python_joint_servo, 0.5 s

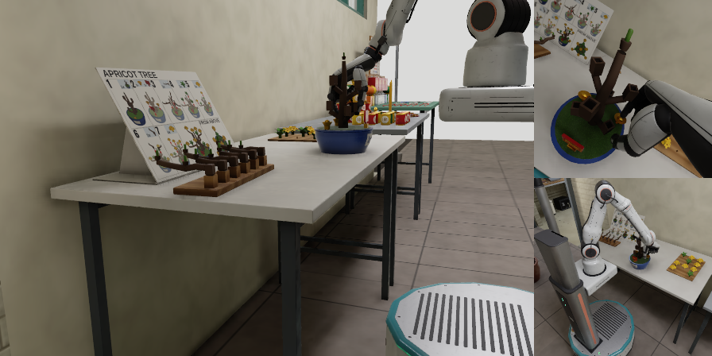R joints 38 16 130 63 38 -114, 495 -166 872, -3 17 -99, 99 10 -1, 26, tips 21 33 176, 22 100 178, 9 61 105, -14 57 94, -30 55 85. Torso joints 529. Base. Camera 128 1374 945, 39 -90 -19, -92 -39 -2
arm.servo_j([0.665, 0.283, 2.273, 1.099, 0.657, -1.985])
arm.gripper.move(0.026)
arm.move_thumb(0.021, 0.033, 0.176)
arm.move_index(0.022, 0.100, 0.178)
arm.move_middle(0.009, 0.061, 0.105)
arm.move_ring(-0.014, 0.057, 0.094)
arm.move_little(-0.030, 0.055, 0.085)
torso.move(0.529)
base.move(0.000, 0.000, 0.000)

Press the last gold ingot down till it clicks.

arm.servo_j([0.668, 0.288, 2.274, 1.093, 0.659, -1.986])
arm.move_thumb(0.021, 0.034, 0.176)
arm.move_index(0.021, 0.099, 0.178)
arm.move_middle(0.009, 0.062, 0.105)
arm.move_little(-0.030, 0.056, 0.084)
